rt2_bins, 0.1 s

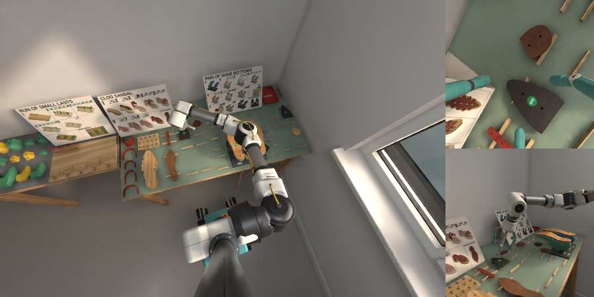R 712 58 891, 43 -2 -90, -90 3 -43, 95, tips 0 -54 199, 47 27 200, -47 27 199. Base. Camera 56 -22 1879, 39 -12 -91, -29 -96 0

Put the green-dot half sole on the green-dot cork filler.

0 129 130 125 128 128 128 116 128 128 128 128 128 128 128 128 128 128 128 128
